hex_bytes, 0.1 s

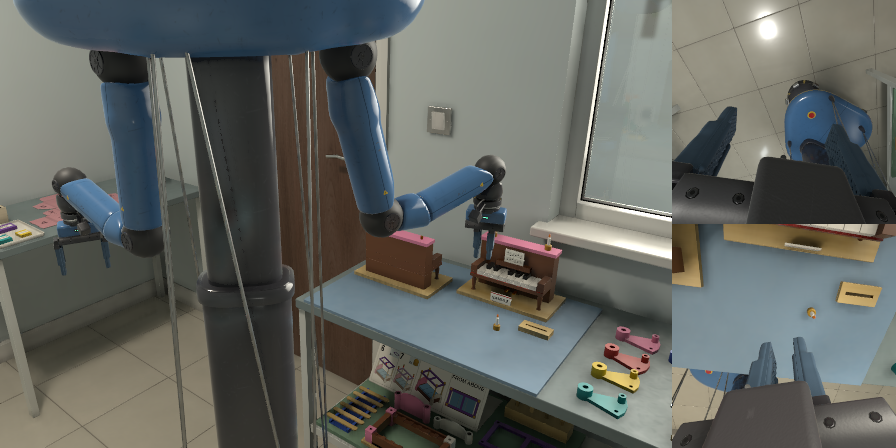R 373 621 1367, 1 100 2, 93 0 -36, 21. L -652 633 1343, 0 100 0, 92 0 39, 94. Base. Camera 1563, 0 37 93, 100 1 0

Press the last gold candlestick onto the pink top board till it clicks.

7B689F91380D7F0893C7B800800800800800800000800800800
